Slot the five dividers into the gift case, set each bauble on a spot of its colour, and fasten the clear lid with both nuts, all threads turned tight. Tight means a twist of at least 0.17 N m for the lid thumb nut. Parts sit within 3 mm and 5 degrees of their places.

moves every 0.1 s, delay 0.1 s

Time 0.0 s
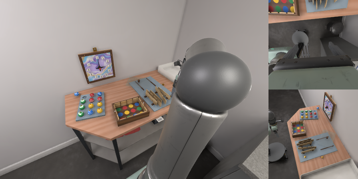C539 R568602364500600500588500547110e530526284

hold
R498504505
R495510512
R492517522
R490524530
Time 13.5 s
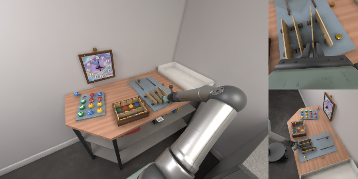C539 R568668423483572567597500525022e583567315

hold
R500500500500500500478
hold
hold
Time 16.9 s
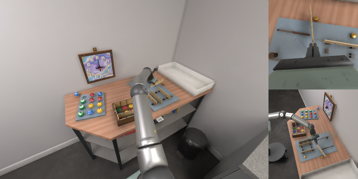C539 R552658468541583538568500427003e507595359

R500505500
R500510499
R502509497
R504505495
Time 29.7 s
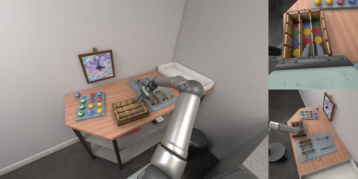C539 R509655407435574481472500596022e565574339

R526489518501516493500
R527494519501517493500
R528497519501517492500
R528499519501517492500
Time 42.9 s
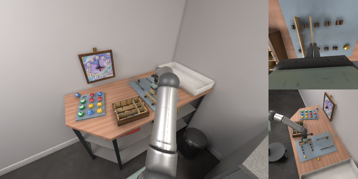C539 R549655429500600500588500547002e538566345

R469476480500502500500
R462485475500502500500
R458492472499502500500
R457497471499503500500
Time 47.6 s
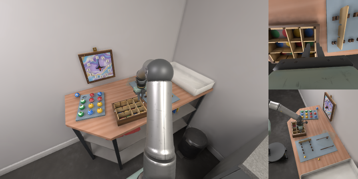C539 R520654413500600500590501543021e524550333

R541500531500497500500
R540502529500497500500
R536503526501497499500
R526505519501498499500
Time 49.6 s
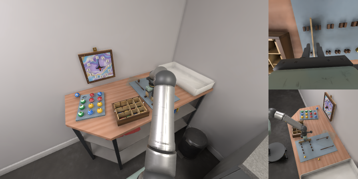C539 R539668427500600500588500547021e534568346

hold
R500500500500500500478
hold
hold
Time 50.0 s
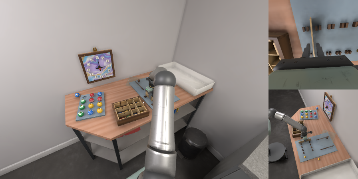C539 R539668427500600500588500547003e534568346

hold
hold
hold
R500489500
R499477500
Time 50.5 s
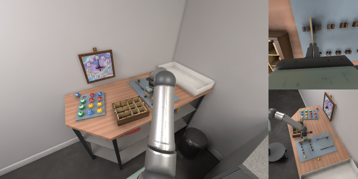C539 R539666427500600500588500547002e534567346

R495468497
R488465492
R478469485500501500500e493475482
R468476478500502500500
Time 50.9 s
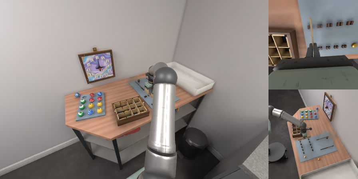C539 R534652423500600500588500547002e532558340

R461486474500502500500
R457493472499502500500
R457497471499503500500
R456499470500503500500
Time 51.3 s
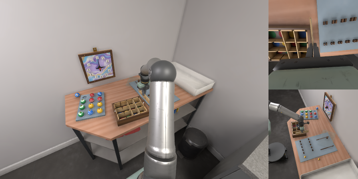C539 R513648410500600500590500543002e523548331

R456500470500502500500
R456500470499502501500
R456500471499503501500
R456500471500503500500
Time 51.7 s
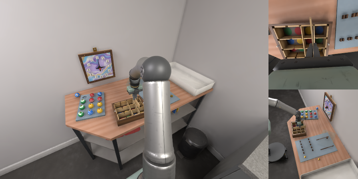C539 R494648396500600500592500539002e515542323

R458502472500502500500
R463503474500502500500
R473505482
R483506489
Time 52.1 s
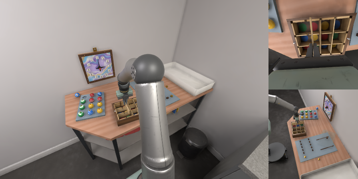C539 R480649387500600500593500537002e509539318

R493508495
R498509499
R500506500
R500502500500501500500
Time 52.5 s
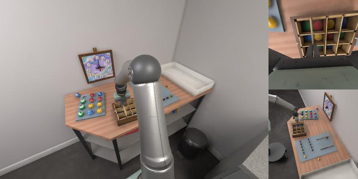C539 R478653386500600500593500537002e508540319

hold
hold
hold
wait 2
R500505501
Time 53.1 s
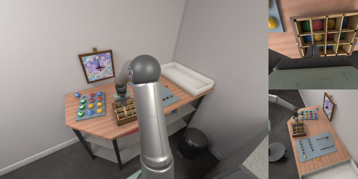C539 R478652386500600500593500536002e507540319

R500511502
R500516502
R500518500
R500521500
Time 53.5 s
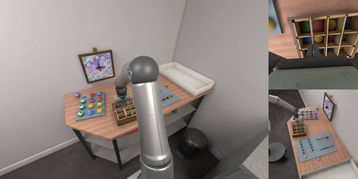C539 R478660387500600500593500536002e506543323

R500522500
R500518500
R500512500
R500507500
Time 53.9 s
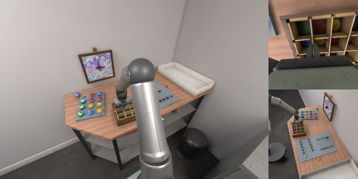C539 R478667387500600500593500536002e505546326

R500502500
hold
hold
R500501500500500500519
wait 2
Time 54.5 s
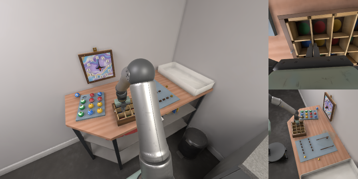C539 R478667386500600500593500536022e505546327

hold
R500494500
R500484500
R498478500
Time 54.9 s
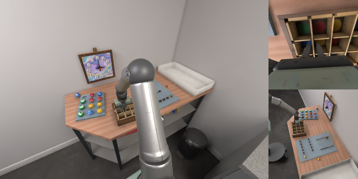C539 R478664386500600500593500536021e506545325

R494477501500499500500
R483480502500497500500
R468485502500495500500
R456490503500493500500
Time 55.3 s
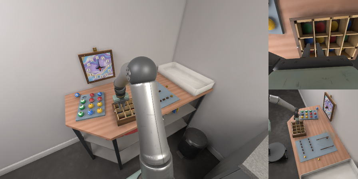C539 R470655387500600500592500540021e503543322

R450495503500492500500
R448499503500492500497
R447500504500492500500e479518513
R448501504500492500500e478520513
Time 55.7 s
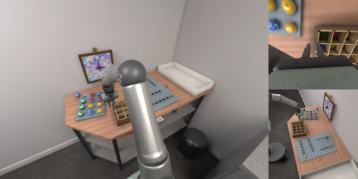C539 R451654389500600500587500550018e494549326

R452503504500493500500
R459506502500494501500
R473508502500496501500
R486509502500497500500
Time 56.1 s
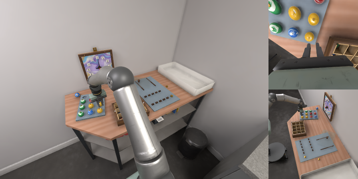C539 R431656390500600500581500558018e485557331

R494510501
R499509500
hold
hold
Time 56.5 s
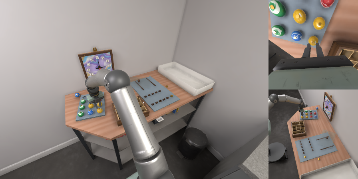C539 R429659390500600500580500560018e484559332

hold
hold
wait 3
R500505500
R500510501
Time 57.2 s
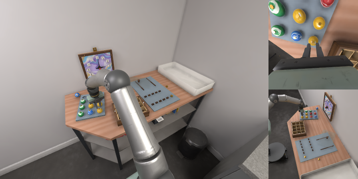C539 R429661390500600500580500560018e483559332

R500512501
R500510500
hold
hold
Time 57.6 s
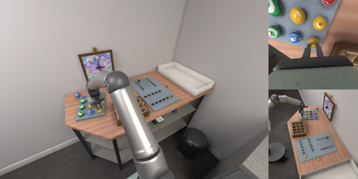C539 R429664390500600500580500560018e483561333

R500500500500500500489
hold
hold
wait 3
R499491500
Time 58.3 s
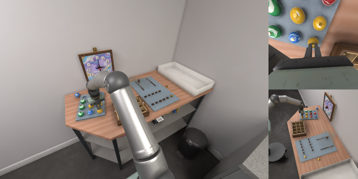C539 R429664390500600500580500560009e483561333

R501480500
R506469500500501501500
R513465500500503500500
R524467500500505500500
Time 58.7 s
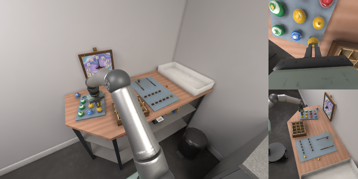C539 R431654390500600500581500559009e486555329

R533474500500506500500
R542483499500507500500
R547491499500509500500
R549496499500509500500
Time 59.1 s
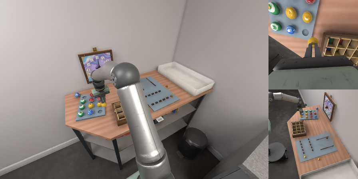C539 R449644390499600500587500549009e496546323

R550499499500509500500
R550501499499509499500
R549502499499509499500
R546504499500508500500
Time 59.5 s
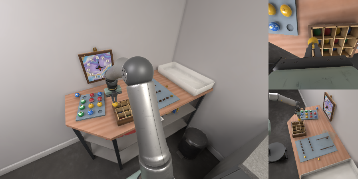C539 R468644390500600500593500538009e505540319

R541506499500508500500
R529509499500506500500
R516510500
R507506500500501499500
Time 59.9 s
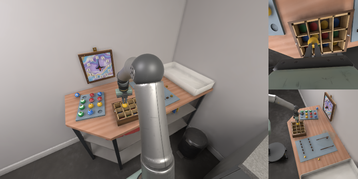C539 R484648389499600500596501528009e510539318

hold
hold
R500500500
R500502500
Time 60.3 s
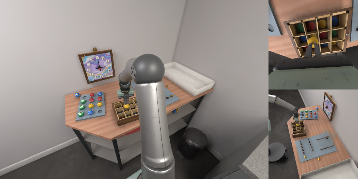C539 R485648389500600500596500528009e510539318

R500508500
R500516500
R500524500
R500528500
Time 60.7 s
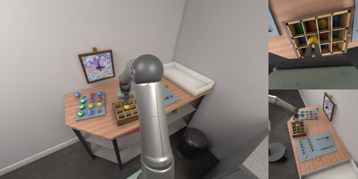C539 R485655389500600500596500528009e509541321

R500523500
R500515500
R500507500
R500503500500500501510
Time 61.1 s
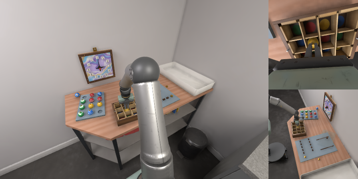C539 R485662389500600500596500528009e508544325

hold
R500499500500500500500
hold
R500500500
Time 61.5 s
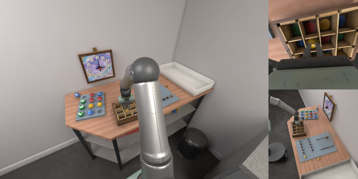C539 R485662389500600500596500528019e508544325

hold
hold
hold
R499492500
R497485500
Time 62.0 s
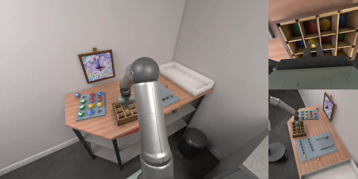C539 R485661389500600500596500528019e508544324

R488483499500498500500
R477486499500496500500
R464489499500493500500
R455493498500492500500
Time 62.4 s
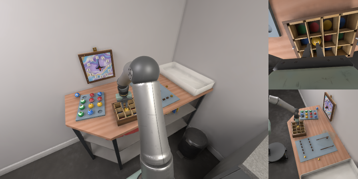C539 R475655389500600500594500534019e505542322

R451497498500491500500
R450499497500491500500
R450500497500491500500
R450500497500491500500
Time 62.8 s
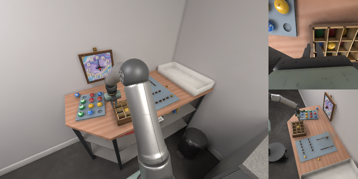C539 R453654388500600500589500546019e496547324

R450500498500491500500e480515509
R450500498500491500500
R450501498500491500500
R450502497500491501500
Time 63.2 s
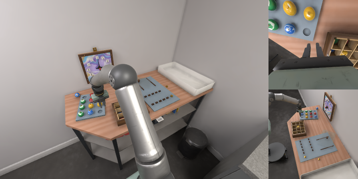C539 R431654387501600499581500558019e486554328

R454503498500492501500
R459504498501492500500
R470507498501494500500
R483509499500497500500
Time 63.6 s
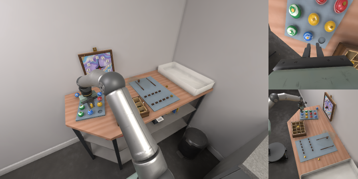C539 R414655386500600500575500567019e476563330

R493510501
R497509500
R500505500
hold
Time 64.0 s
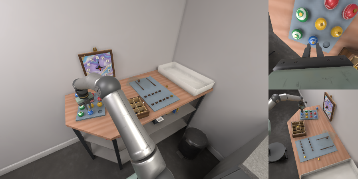C539 R411659386500600500574500568019e474565331

hold
hold
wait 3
R500506500
R500511500
